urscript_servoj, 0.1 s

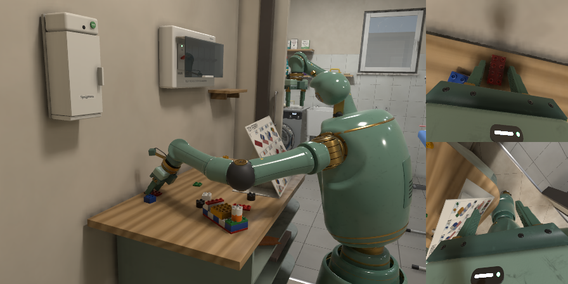R joints 166 50 -105 98 -112 152 18, 431 -273 1143, 0 0 -100, -49 -87 0, 77. L joints 89 61 -66 81 -138 74 8, 707 458 837, 59 8 -81, 13 -99 0, 49. Torso joints 155. Base. Camera -151 1340 1276, 54 -82 -20, -83 -56 2
servoj([2.8935, 0.8648, -1.8281, 1.7020, -1.9501, 2.6538, 0.3197]) # right
rq_move(76) # right
servoj([1.5482, 1.0589, -1.1474, 1.4080, -2.4010, 1.2893, 0.1349]) # left
rq_move(142) # left
set_torso([0.155])
set_base([0.000, 0.000, 0.0000])

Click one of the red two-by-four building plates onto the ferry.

servoj([1.5488, 1.0594, -1.1477, 1.4101, -2.4018, 1.2914, 0.1357]) # left
rq_move(234) # left
